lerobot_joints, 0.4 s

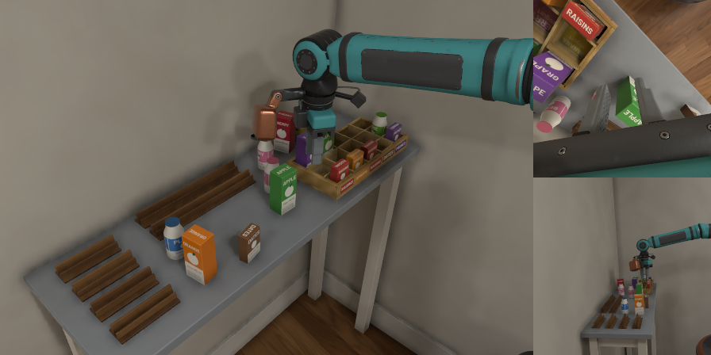R joints -20 -2 102 0 80 -53, 601 191 137, 0 0 -100, -96 29 0, 32. Camera -95 701 685, 71 -40 -58, -49 -87 0
{"j1.pos": -19.6, "j2.pos": -2.1, "j3.pos": 102.4, "j4.pos": -0.2, "j5.pos": 79.7, "j6.pos": -53.5, "grip.pos": 29}

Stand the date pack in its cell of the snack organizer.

{"j1.pos": -28.8, "j2.pos": -1.8, "j3.pos": 102.8, "j4.pos": 0.1, "j5.pos": 78.8, "j6.pos": -63.6, "grip.pos": 29}
